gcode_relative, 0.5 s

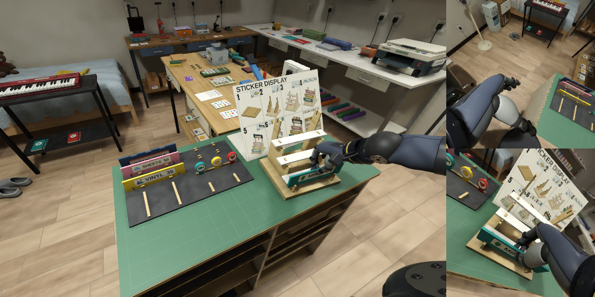R 438 -466 100, 7 0 -100, 100 -2 7, 1, tips 15 38 124, 23 54 125, 6 54 125, -10 42 56, -22 41 51. L 376 332 361, 24 -58 -78, -59 -72 36, 96, tips 15 12 123, 21 -106 124, 4 -106 125, -13 -107 122, -28 -104 102. Base. Head -20 41. Camera 129 -29 573, 71 -25 -66, -34 -94 0

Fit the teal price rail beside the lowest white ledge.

T1 G91 G1 X0.3 Y-0.1 Z-8.9 A0.0 B0.0 C0.0 S0.0
T1 M100 (thumb) -1.5 0.6 0.1
T1 M100 (middle) -0.3 1.0 0.5
T1 M100 (ring) 0.4 1.1 -1.1
